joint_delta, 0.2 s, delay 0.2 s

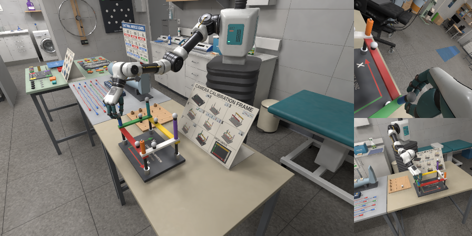R joints 52 22 48 23 -66 -15, 654 -433 998, -1 0 -100, 100 0 -1, 18, tips 14 28 124, 24 62 126, 6 62 125, -10 43 56, -22 42 51. Torso joints 449. Base. Camera 1278 182 1466, -77 -37 -52, -41 91 -4

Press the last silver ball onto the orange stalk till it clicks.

R501502528497474510533t501485500i499518500m500518501r501496506l501497507 B500500500
